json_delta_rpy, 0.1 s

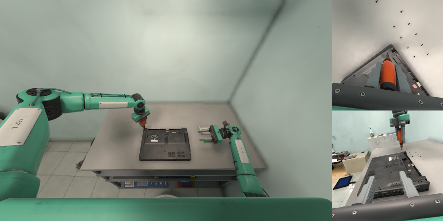R 526 -228 119, -1 99 -12, 100 1 0, 50. L 619 163 127, 0 0 -100, 68 -73 0, 26. Base. Head 0 46. Camera 137 -1 759, 69 0 -72, 0 -100 0

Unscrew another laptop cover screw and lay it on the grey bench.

{"left": {"position": {"x": -0.5, "y": -0.1, "z": -0.5}, "rotation": {"roll": 0.0, "pitch": -0.4, "yaw": -12.8}, "grip": 0.00}}
